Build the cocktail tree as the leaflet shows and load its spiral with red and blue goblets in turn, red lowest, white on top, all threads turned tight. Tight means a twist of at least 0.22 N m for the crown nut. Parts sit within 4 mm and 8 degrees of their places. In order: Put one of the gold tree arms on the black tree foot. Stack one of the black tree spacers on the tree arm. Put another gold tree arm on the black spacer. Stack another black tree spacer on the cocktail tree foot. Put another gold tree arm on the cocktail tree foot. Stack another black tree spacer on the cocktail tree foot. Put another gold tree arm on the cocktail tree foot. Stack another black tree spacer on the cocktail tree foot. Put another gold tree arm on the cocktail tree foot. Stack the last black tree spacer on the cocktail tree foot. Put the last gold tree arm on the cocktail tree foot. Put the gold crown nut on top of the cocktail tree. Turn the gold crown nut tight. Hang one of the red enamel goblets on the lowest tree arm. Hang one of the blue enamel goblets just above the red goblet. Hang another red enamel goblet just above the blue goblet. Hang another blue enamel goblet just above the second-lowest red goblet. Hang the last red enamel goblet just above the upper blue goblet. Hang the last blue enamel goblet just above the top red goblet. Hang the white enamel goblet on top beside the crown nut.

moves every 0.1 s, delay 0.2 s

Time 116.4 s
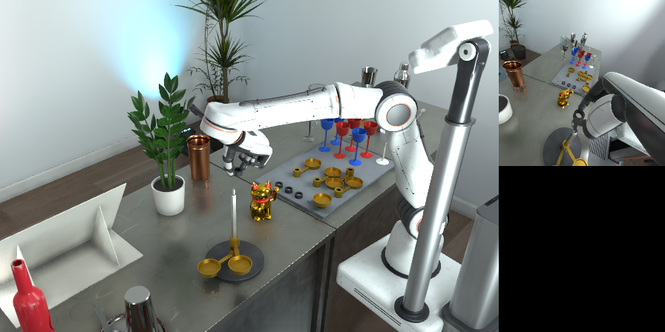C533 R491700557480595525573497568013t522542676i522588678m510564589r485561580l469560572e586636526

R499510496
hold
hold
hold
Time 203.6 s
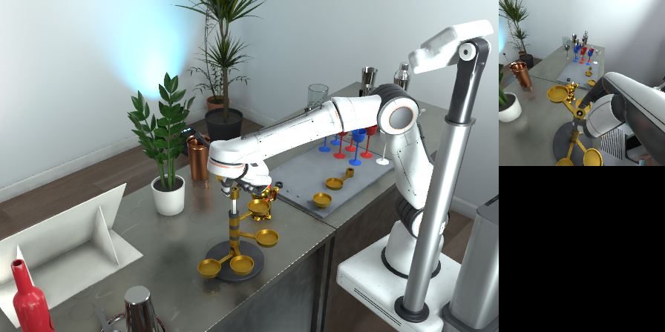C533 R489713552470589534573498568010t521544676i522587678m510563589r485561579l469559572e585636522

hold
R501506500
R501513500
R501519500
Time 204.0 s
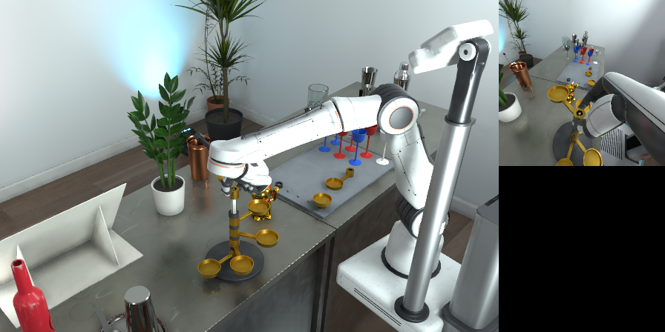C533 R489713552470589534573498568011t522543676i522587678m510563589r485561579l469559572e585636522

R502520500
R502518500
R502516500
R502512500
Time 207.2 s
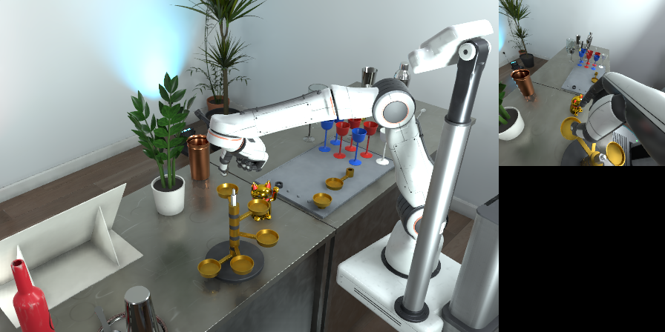C533 R490712584471590532573499569026t521533676i522600678m509561605r486557594l470555585e588635531

R527514555499499499500
R529515554499499499500
R530517553499500498500
R529519552499500498500
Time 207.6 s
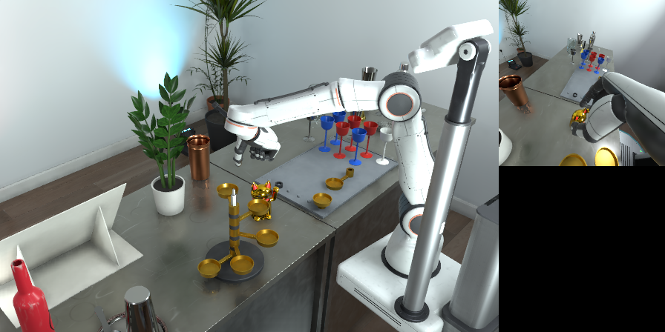C533 R499717605472591529572500570026t521533676i522600678m509561605r486557594l470555585e592634535

R529522551499500498500
R530524550499500499500
R530528548499499499500
R529530546499499499500
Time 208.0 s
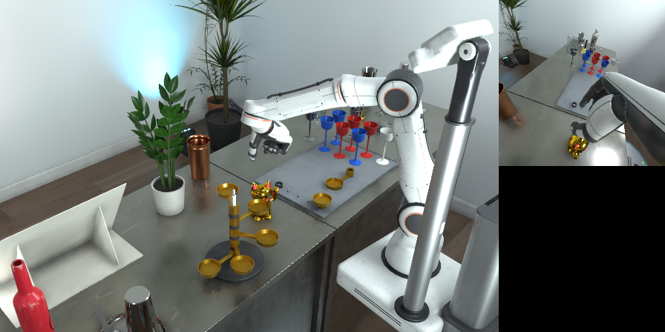C533 R511726627474593526571500570026t521533676i522600678m509561605r486557594l470555585e594634540

R527535543499500498500
R526540539
R522544532500500499500
R519545525500500499500
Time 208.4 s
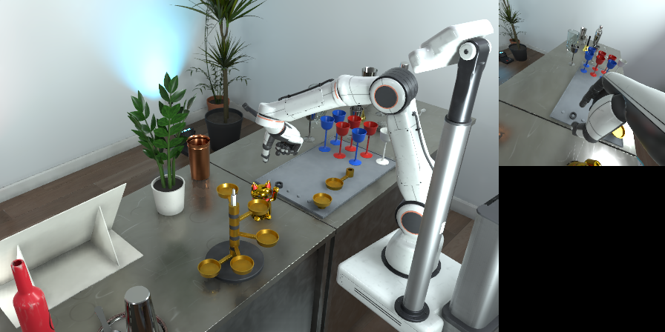C533 R523743649476594523570500572026t521533676i522600678m509561605r486557594l470555585e591637551

R514542517500500499500
R509539510
R505530504
R504523501
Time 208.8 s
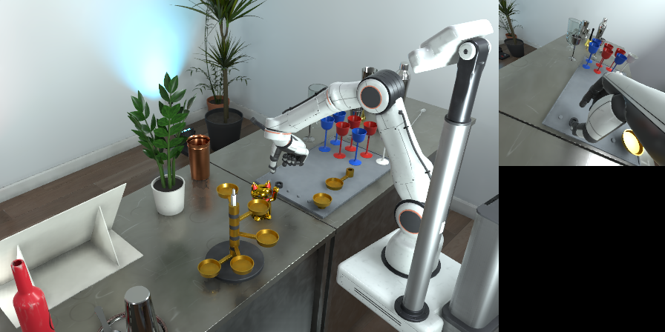C533 R528759657477595521569500572026t521533676i522600678m509561605r486557594l470555585e587641558

R502512500
hold
R501499499
hold
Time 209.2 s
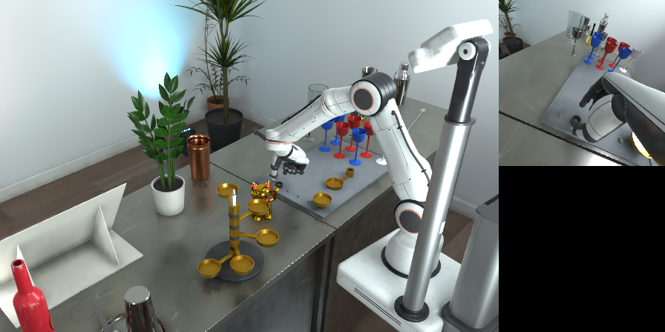C533 R529768658477595522569500572026t521533676i522600678m509561605r486557594l470555585e583644562

hold
hold
R500507499500500499500
R500514498501500498500
R500517498501500498500
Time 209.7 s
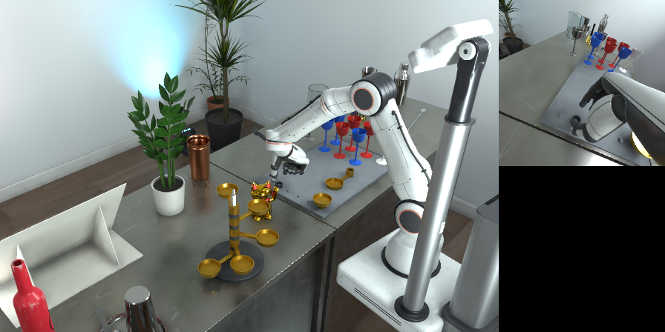C533 R529768658478595522569500572026t521533676i522600678m509561605r486557594l470555585e583644562

R501515499t500501501i500497500
R502512499t500504501i500495500
R502508499t500504500
R501504499t500506500i500495500
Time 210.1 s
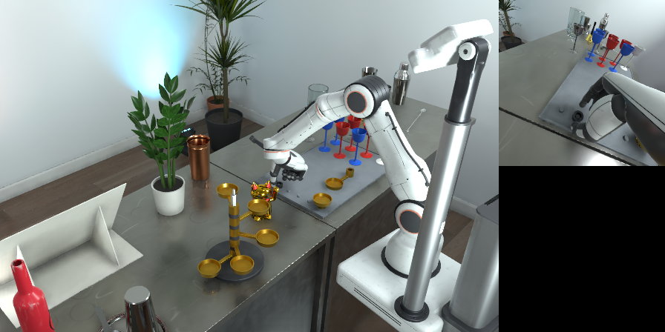C533 R529775658480595523569498572025t521534677i522599678m509561605r486557594l470555585e580647565

Rt500505500i500495500
Ri500495500
Rt500506500i500495500
Rt500506500i500494500
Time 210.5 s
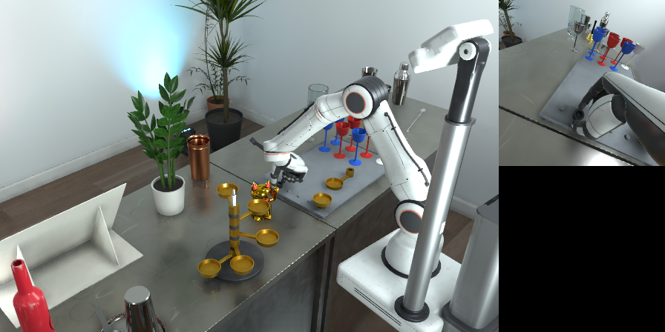C533 R529777658479595522569498572016t522539677i522592678m509561605r486557594l470555585e579648565

Rt500506500i500497500
Rt500506498i501495498r500501499
Rt501514496i502487496m500500496r500501496l500501497
Rt501521493i503480493r500500496l501500496
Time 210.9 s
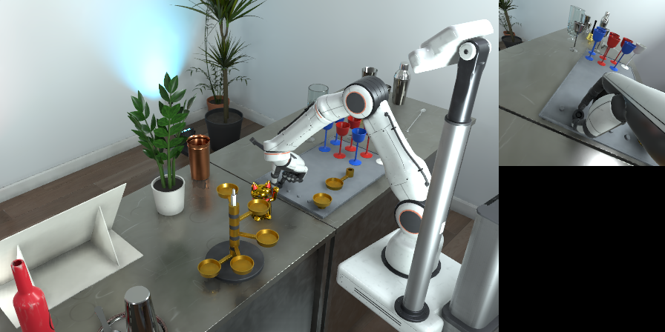C533 R529776658479595522569498572014t522541678i522590679m509561605r486557594l470555585e579648565

Rt501523493i503479493m500500495r500500496l501501496
R502499500m500500495r500500496l501501496
R502492500r500501496
R501482500t501519495i503482495m500500496r500501496l501501497
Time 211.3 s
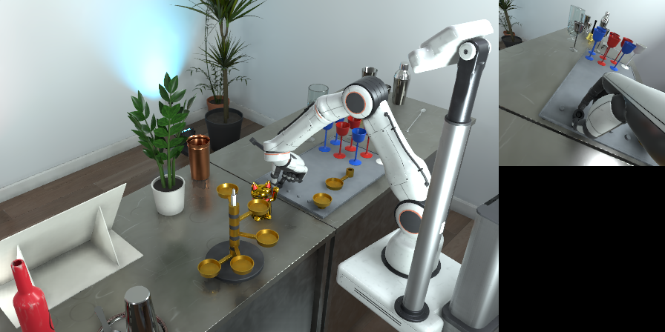C533 R529777658479595522569498572011t522542677i522588678m509562600r486557589l470556581e579648565

R500470499t501516496i502484496m500500496r500501496l500501497
R499463497t500510498i501490498m500500496r500501496l500501497
R496456494t500511498i501489497m500500496r500501496l500501497
R493451490t501513497i502487496m500500496r500501497l500501497
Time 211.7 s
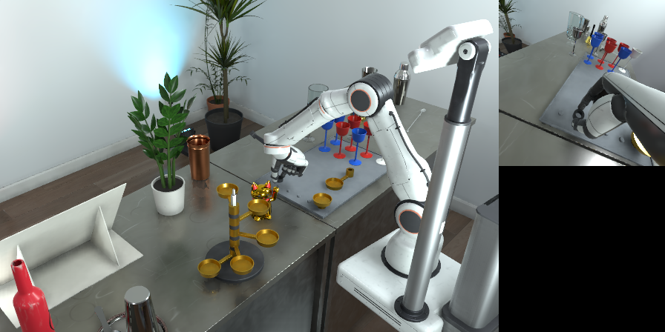C533 R529768658480595523570498572012t522542677i522589678m510562595r486558584l470558576e582645563

R489448482t501516496i502484495m500501497r499502498l500501497
R486450475t502518495i502483495m500502498r499502498
R482454468t502521494i503481494m500502498
R480459463500501500500t502523493i503479493r500502499
